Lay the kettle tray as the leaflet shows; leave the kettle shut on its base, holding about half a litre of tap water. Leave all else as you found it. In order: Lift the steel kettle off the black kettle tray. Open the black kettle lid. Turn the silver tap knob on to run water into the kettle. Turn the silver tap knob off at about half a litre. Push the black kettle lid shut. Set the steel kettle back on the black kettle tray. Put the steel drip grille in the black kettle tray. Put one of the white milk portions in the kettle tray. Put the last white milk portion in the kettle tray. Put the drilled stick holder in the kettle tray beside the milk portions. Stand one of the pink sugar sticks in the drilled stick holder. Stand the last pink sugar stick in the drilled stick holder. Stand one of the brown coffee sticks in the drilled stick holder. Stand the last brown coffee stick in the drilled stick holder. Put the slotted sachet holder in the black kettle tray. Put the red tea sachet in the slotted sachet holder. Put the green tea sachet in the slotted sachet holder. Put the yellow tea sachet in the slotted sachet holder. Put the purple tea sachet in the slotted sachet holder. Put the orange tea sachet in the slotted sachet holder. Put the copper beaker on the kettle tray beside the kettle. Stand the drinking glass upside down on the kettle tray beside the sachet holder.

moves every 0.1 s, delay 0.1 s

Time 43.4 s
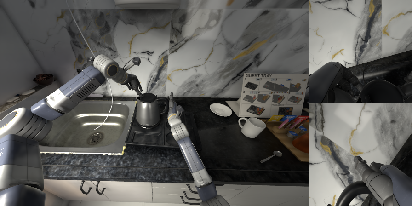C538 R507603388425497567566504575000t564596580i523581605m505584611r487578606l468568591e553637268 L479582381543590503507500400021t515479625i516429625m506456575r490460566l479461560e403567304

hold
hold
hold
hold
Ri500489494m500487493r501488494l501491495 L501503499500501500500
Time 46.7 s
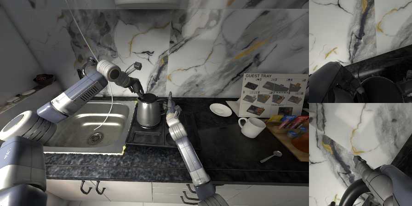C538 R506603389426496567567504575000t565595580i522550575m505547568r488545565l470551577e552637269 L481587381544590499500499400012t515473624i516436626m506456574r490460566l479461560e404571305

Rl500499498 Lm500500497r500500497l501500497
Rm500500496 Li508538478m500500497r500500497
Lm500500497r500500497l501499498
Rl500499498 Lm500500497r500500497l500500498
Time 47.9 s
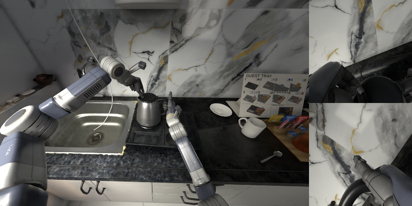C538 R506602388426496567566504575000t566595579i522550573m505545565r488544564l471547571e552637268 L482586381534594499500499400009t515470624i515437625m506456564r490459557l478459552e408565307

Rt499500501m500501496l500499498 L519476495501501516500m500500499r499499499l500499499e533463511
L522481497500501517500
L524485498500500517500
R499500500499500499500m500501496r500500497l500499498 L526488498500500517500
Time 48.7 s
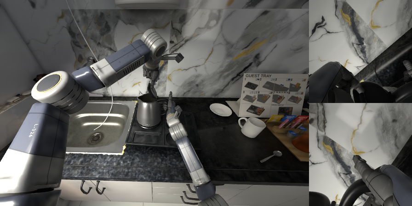C538 R506602389425495567566503575000t567595579i522549573m505545564r488543562l471545568e552637269 L497571381485599500500500400009t513470624i515436625m506455562r490458556l478458551e440543314

L524504499500500515500
L514504500500500509500
Rr499501497 L503504500
hold
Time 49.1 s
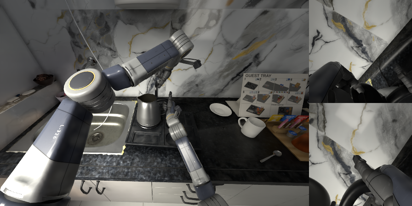C538 R506602389426495567566503575000t567595579i522549573m505545564r488543562l471546567e551637269 L505570381465594500500501400009t513470624i515437625m506455562r490458556l478458551e458541313

hold
hold
L501503500e500508502
Le503516505
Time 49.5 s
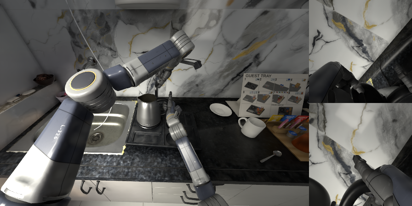C538 R506602389426495567566503575000t567595579i522549573m505545564r488543562l471545567e552637269 L505570381465594501500501400009t513470624i515436625m506455562r490458556l478458551e458541313

Lt509460481r500499500e505521506
Le506522505
Le507522504
Le508522503
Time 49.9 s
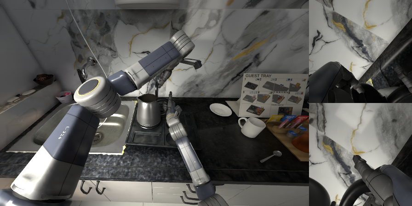C538 R506602389426495567566503575000t567595579i522549572m505545564r488543562l471545567e551637269 L505570381465594501500501400009t514470624i515437625m506455562r490457556l478458551e460548315

Le510522502
Le512521501
Le512519500
Le513518499
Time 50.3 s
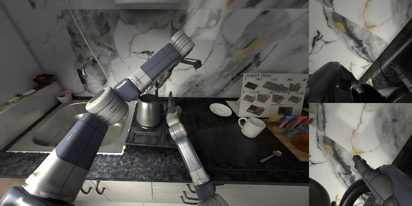C538 R506602389425495566566503575000t567595579i522549572m505545564r488543562l471545567e551637269 L505570381465594500500501400009t514471624i515437625m506455562r490457556l478458551e464557316

Le514520497
Le514518496
Lt505472489i505528488e513514496
Lt501493498i501507498
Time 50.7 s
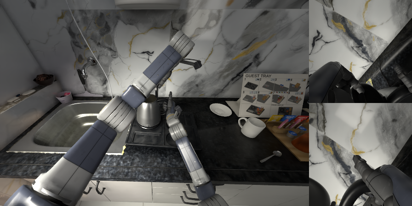C538 R506602389425495566566504575000t567595579i522549572m505544564r488543562l471545567e551637269 L505570381466594501500501400010t514471624i515437625m506455562r490457556l478458551e470563315

L501499500t500501500i500499500e508502497
L505487499t500502500i499498500
Rm500501496 L510474499501502500500t501502500i500497500
L509467499505505501500t501505500i500495500m500500501r500500501l500500501
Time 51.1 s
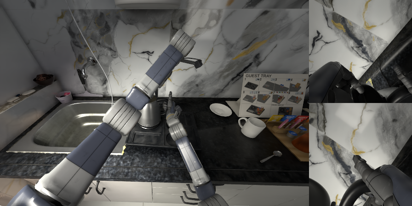C538 R506602388425495566566503575000t567595579i522549572m505544564r488543562l471545567e552637269 L506568380465594500500500400013t514473624i515435625m506455562r490457556l478458551e474563313

Ri500499496 L505472499508509502500t501506500i500494500m500501506r500503503l500502504
L498484500510513502500r500502506l501503504
L493496501511514502500m500500506r500500504l501501503
L491500501512514502500i500499500m500500506r500500503
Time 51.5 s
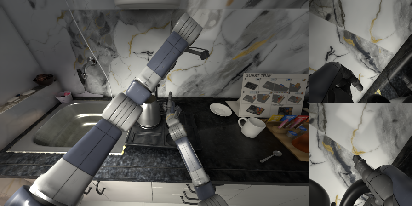C538 R506602388425495567566503575000t567595579i522548572m505544564r488543562l471545567e551637269 L509557381464592514487510401021t515479624i515429625m506456567r490459559l478460554e473560313

L492500500512515502500m500500505r500500502l500500502
L492499500512515502500r500500502
L492499500512515502500m500500502r500500502l500500502
L492500501512515502500r500500502
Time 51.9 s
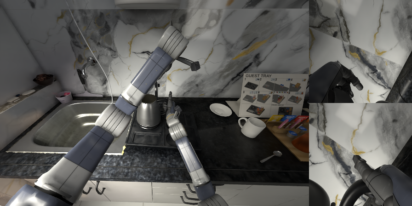C538 R506602388425495567566503575000t567595579i522548572m505544563r488543562l471545567e551637269 L506557383467586539465527410022t515479624i515428625m507456573r490459563l478460556e463573317

L492500501512515502500r500500502l501500502
L492500501512515502500e472522499
L491500501512514502500r500501501
L491500501512514502500r500501501l500501501
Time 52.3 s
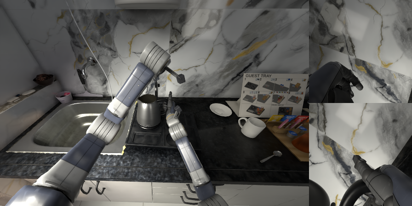C538 R506602388425495566566503575000t567595579i522548572m505544563r488543562l471545567e551637269 L503556384476576560445541427022t515479624i515428625m507456574r490459565l479460559e451584317

R499498500 L491500502512515502500
R499491500 L491500502512515502500t500499500
R499482499 L491500502512515502500
R501476498 L492500502512515502500
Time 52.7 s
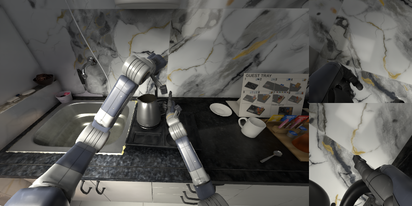C538 R506601389426496567567503575000t567595579i522548572m505544563r488543562l471545567e552637269 L500556386488562577430550449022t515479624i515428625m507456574r490460566l478461560e440594314

R504475496499502501500i501500496m501501496r500501497l500500498 L492500501512515502500
R509482493497506503500 L492500500512515503500
R514490492496509504500i501501495 L492500501512515503500
R517498491495510504500m500502496r500501497 L492500502512515502500
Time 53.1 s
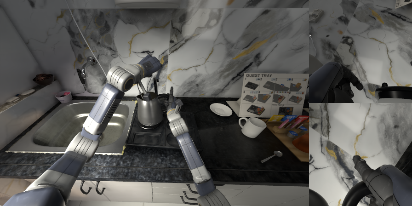C538 R508593387429497570570505572000t566595580i522546572m505543562r488543560l471546565e551636271 L497556387505547588419554476021t515478624i515428625m507456574r490460566l478461560e429601308

R517502491496511505500 L492502503512515502500
R515502492496510505500 L492508502511514502500
R512501494497508504500r500501497l500500499 L493515501510512501500
R506499496 L496523500506507501500e492514487
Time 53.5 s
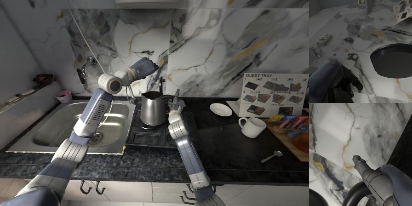C538 R516594385440498580579512559000t566595580i522545572m505543562r488542559l471546565e549637268 L494557389524532592415553504021t515478624i515428625m507456574r490460566l478461560e420604303

R502499498 L499525499e498514489
Rm501502496l500500499 L501515498e501508494
R501498498499500502500r500501497 L502504498
R500498498
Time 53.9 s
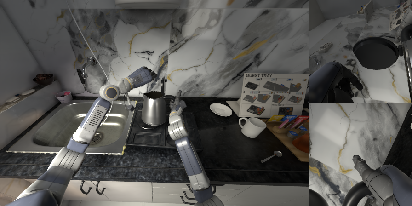C538 R517595384443498582581514556000t567595580i522545572m505542562r488542559l471546565e548638268 L493566390529527592415552511021t515478624i515428625m507456574r490460566l478461560e418610298

R500498499499500502500
R500498499 Lt501500501i500498500
Lt520493500i500488500m499502507r500500502
Lt543471491i501463494m498485536r499497524l500500510
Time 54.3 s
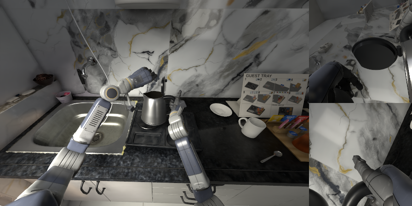C538 R517595384443498582581514556000t567595580i522545572m505542562r488542559l471546565e548637268 L493566390529527592415552511022t515478624i515427625m507456574r490460566l478461560e418610298

Lt549451474i508441480m497437550r495464552l495487534
Lt529439460i510447474m499395518r493411538l485448541
Lt495443458i509472481m500413491r494406507l480421515
Lt487466474i505489490r497437479l486436492
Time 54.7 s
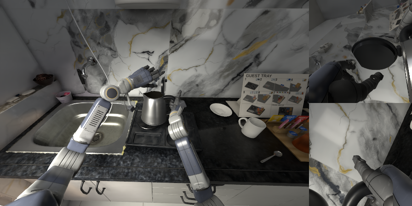C538 R517595384443498582581514556000t567595580i522545572m505542562r488542559l471546565e548637268 L493566390529527592415552511035t571431600i522368609m503393627r485420621l473445597e418610298

Lt493488490i501499499m500489491r500486491l494471485
Rm500502496r500501497l500500499 Lt496500500i496515514m500507505r500501500l498494494
Lt495514508i490546527m499550520r501529515l500511507
Ri500501495 Lt485529511i492574524m500592499r505576505l508547514
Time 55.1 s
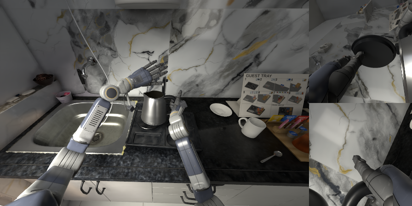C538 R518595384443497582581515557000t567595579i522545572m505542562r488542559l471546565e548638268 L493566390529527592415551512028t562401577i525363604m504353608r483364606l458382590e418610298

Lt474541506i497571510m502588460r507589466l517573490
Lt469541497i500543499m503549453r505559448l516561463
Rl500500499 Lt477528493i500517497l516527462
Lt488511495i500506499m500502493l504504479
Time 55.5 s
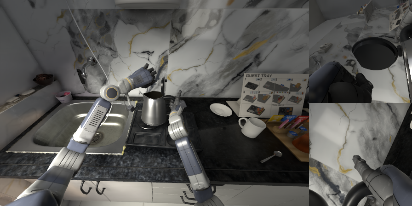C538 R517595384443498582581514556000t567595580i521545572m505542562r488542559l471546565e548637268 L493566390529527592415552512000t534441587i517444627m506455585r489459581l474457582e418610298

Lt496504497i500503499m500500495r500500495l501500493
Lt498502499i500503499r500500498l500500496
Lt499502499i500502499l500500498e513508500
Lt499501499e524514500
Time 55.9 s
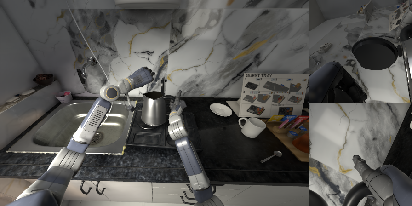C538 R517595384443498582581514556000t567595580i521545572m505542562r488542559l471546564e548637268 L493566390529527592415552511000t522455581i517451625m506456575r490460566l478461561e418610298

L501499498e527514500
R501499499499500502500 Li500498501e526512500
Li500498501e526510499
R500498498 Le526509499
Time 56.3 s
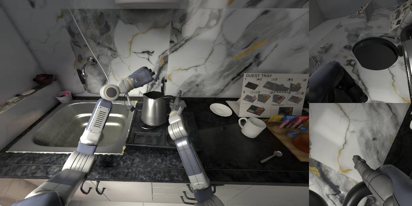C538 R517595384443498582581515556000t567595580i521545572m505542562r488542559l471546564e548637268 L493565390529527592415552512000t521456580i518454624m506456574r490460566l478461560e429615298

Rr500501497 Le526507499
Le520505499
hold
hold
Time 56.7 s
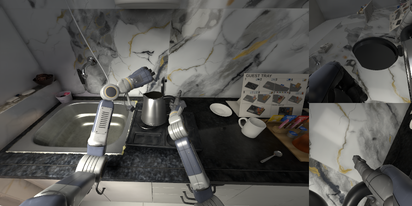C538 R517595384443498582581515556000t567595580i521545572m505542562r488542558l471546564e548638268 L493566390529527592415552512000t521456580i518452625m506456574r490460566l478461560e439619298

hold
B501502501
B501509502
B501518502
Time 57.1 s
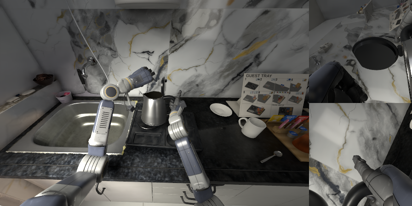C538 R517595384443498582581515556000t567595580i521545572m505542562r488542558l471546564e548638268 L493566390529527592415551511000t521456580i518452625m506456574r490460566l478461560e439619298

B501528503
B501537505
B501546507
B502552507
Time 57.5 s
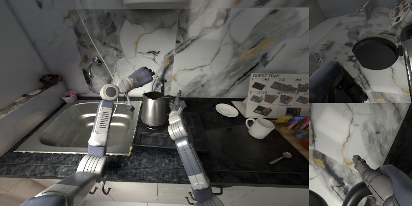C538 R517595384443498582581515556000t567595580i521545572m505542562r488542558l471546564e547637268 L492566390529527592415551511000t521456580i518452625m506456574r490460566l478461560e438619298

B502557507
L500500499 B502561508
B502565509
B502567509
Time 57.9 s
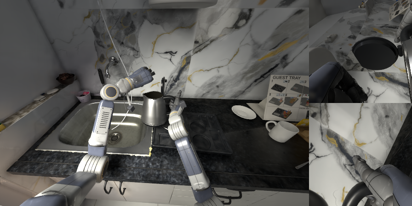C538 R517595384443498582581515556000t567595580i521545572m505542562r488542558l471546564e548637268 L493566390529527592415551511000t521456580i518452625m506456574r490460566l478461560e439619297

B502567509
B502565509
B502563508
B502559508
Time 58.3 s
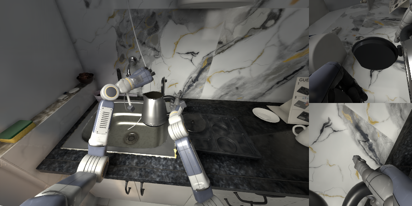C538 R517595384443498582581515556000t567595580i521545572m505542562r488542558l471546564e549637268 L493566390529527592415552511000t521456580i518452625m506456574r490460566l478461560e440619298

B502554507
B501547506
B501539505
B501531505
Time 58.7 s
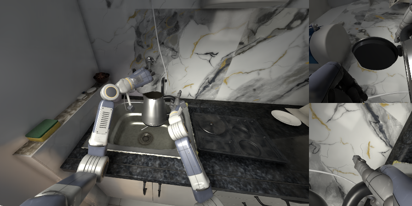C538 R518595384443498582581515556000t567595580i521545572m505542562r488542558l471546564e549637267 L493566390529527592415552511000t521456580i518452625m506456574r490460566l478461560e440619297

B501522503
B501513501
hold
hold
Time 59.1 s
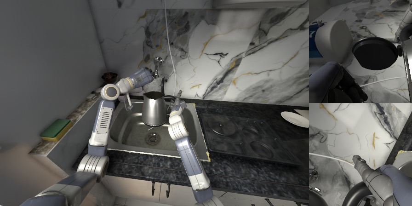C538 R518595384443498582581515556000t567595580i521545572m505542562r488542558l471546564e549638268 L494566390529527592415552511000t521456580i518452625m506456574r490460566l478461560e440619298

hold
hold
hold
hold
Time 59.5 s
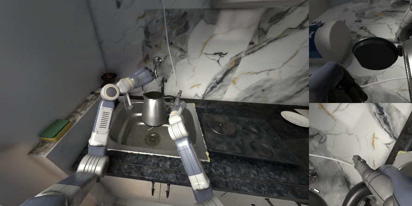C538 R517595384443498582581515556000t567595580i521545572m505542562r488542558l471546564e548638268 L493566390529527592415551511000t521456580i518452625m506456574r490460566l478461560e439619298

hold
hold
R503499509 L505502506
R504501520 L509504515
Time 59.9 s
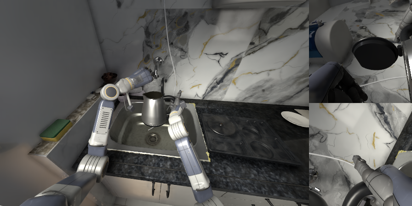C538 R517595384443498582581515556000t567595580i521545572m505542562r488542558l471546564e548637268 L493566390529527592415552511000t521456580i518452625m506456574r490460566l478461560e439619298

R506502527l500500499 L513506521
R506503530m501502496 L514507523
R506502530 L514507523
R506502530 L513506522
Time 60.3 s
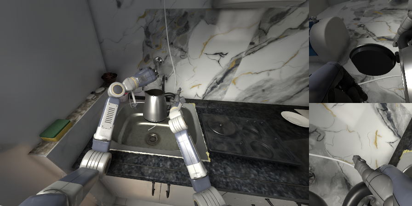C538 R519597395443498582581515556000t567595580i521545572m505542562r488541558l471546564e548634275 L498569399529528592415552511000t521456580i518452625m506456574r490460566l478461560e442615301

R506502530 L512505519
R506502530 L510504515
R506502530 L506502508
R506502529
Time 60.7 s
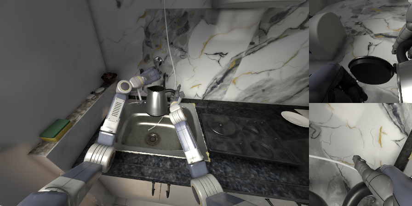C538 R522599409443498582581515557000t567595580i521545572m505542562r488541558l471546564e547629283 L503572408529528592415552511000t521456580i518452625m506456574r490460566l478461560e446611304

R505501526e500482521
R503500521e500484518
R502499511e499490511
Re499495504
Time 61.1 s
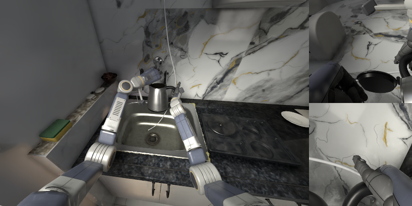C538 R524600421443498582581515557000t567595580i521545572m505542562r488541558l471546564e546622292 L504572409529527592415552511000t521456580i518452625m506456574r490460566l478461560e446610304

hold
hold
R500498499
hold
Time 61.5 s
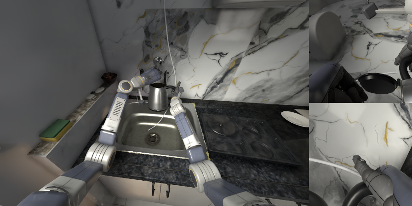C538 R524600422443498582581515556000t567595580i521545572m505542562r488541558l471546564e546621292 L504572409529527592415552511000t521456580i518452625m506456574r490460566l478461560e446611304

hold
L500498497
hold
hold
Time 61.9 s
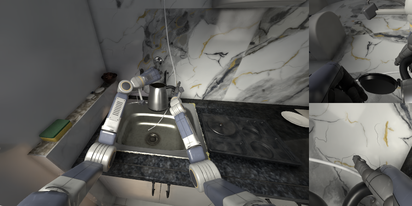C538 R524601423443498582581515556000t567595580i521545572m505542562r488541558l471546564e546621292 L504572408529527592415552511000t521456580i518452625m506456574r490460566l478461560e446611304

hold
L500502507
L500505516501501499500
L501506519
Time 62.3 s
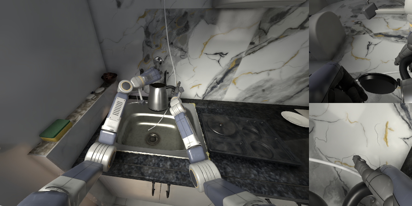C538 R524600423443498582581515556000t567595580i521545572m505542562r488541558l471546564e546621292 L503572410529527592415552511000t521456580i518452625m506456574r490460566l478461560e446610305

L501506517
L501504513
L501503509
L500502508
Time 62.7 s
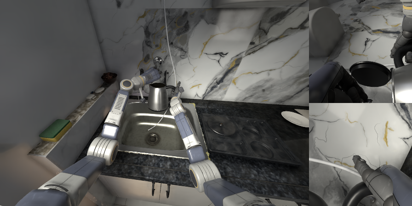C538 R524601422443498582581515556000t567595580i521545572m505542562r488541558l471546564e546621292 L504575418530527592416552513000t521456580i518452625m506456574r490460566l478461560e449605308

L499504510
L498506514
L498508517i499496501
Li498495502
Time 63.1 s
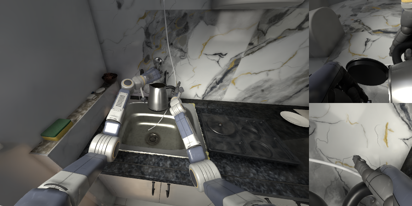C538 R524600423443498582581515556000t567595580i521545572m505542562r488541558l471546564e546621294 L505575422531526591416552514000t521456580i518456623m506456574r490460566l478461560e451602311

L496506511i499496502
hold
Li499496501
Li499497501
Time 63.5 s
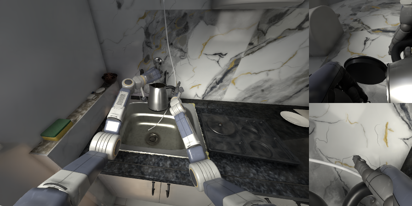C538 R524600424443498582581515556000t567595580i521545572m505542562r488541558l471546564e546621294 L505576423531526591416552514000t521456580i517452625m506456574r490460566l478461560e452600312

Li499497501
hold
L497504506i500501500
L497501499t499502501
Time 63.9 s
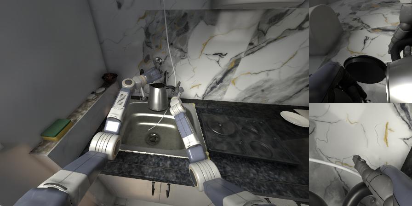C538 R524600424443498582581515556000t567595580i521545572m505542562r488541558l471546564e546621294 L505576423530526592416552513000t522454579i516447626m506456574r490460566l478461560e452601312

L496498490
L496493483497499500500t499502502i500504499
L497487479494497500500t500501501i500505498
L497483480490495501500t501500500i500503499
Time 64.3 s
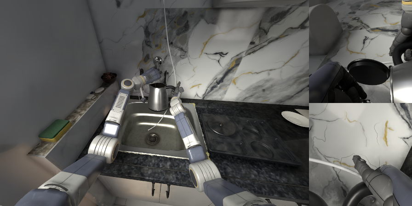C538 R524601423443498582581515556000t567595580i521545572m505542562r488541558l471546564e546621292 L504576418529529591415552510000t521456581i517449625m506456574r490460566l478461560e449604308

L498483484486493501500t500499499i500501500
L498486492484492501500i500501500
L498490499484492501500i500501500
L497492501484492501500
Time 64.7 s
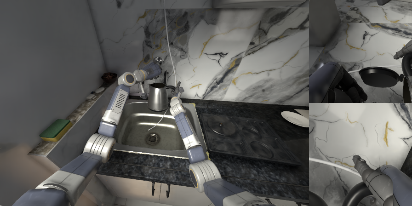C538 R524600423443498582581515556000t567595580i521545572m505542562r488541558l471546564e546621292 L502570413520546587414551492000t521456580i517452625m506456574r490460566l478461560e446602310

L498492500483491501500
L498492500483491501500
L497492501484491501500
L497492501484491501500
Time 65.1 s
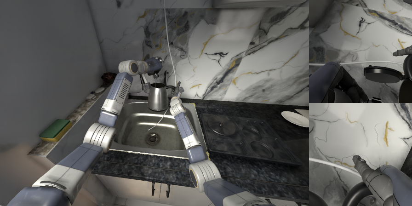C538 R524600422443498582581515556000t567595580i521545572m505542562r488541558l471546564e546621292 L501568414508567574416545469000t521456580i517453624m506456574r490460566l478461560e448591314

L498492501484492501500
L497493502484492501500
L497493502485492501500
L497493500488493501500
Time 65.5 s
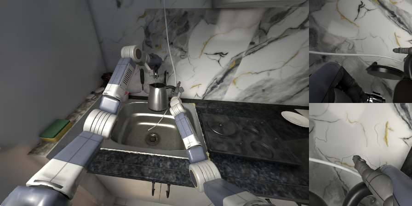C538 R524601422443498582581515556000t567595580i521545572m505542562r488541558l471546564e546621292 L499566415499583556421533449000t521456580i517453624m506456574r490460566l478461560e452576317

L499495499491494501500
L499497499495497500500
L499498498498499500500
L499499498500500500500
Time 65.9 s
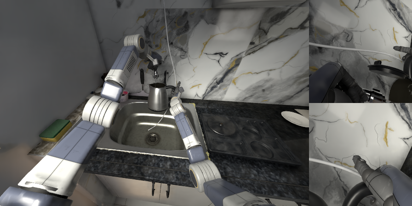C538 R524601422443498582581515556000t567595580i521545572m505542562r488541558l471546564e546621292 L498565416494590543425524438000t521456580i517453624m506456574r490460566l478461560e456563317

hold
hold
R500497498499500502500
L499499496
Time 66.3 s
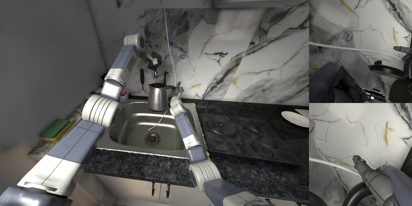C538 R524601422443498582581515556000t567595580i521545572m505542562r488541558l471546564e546621292 L498565416494590543425524438000t521456580i517453624m506456574r490460566l478461560e456563317

hold
hold
hold
hold
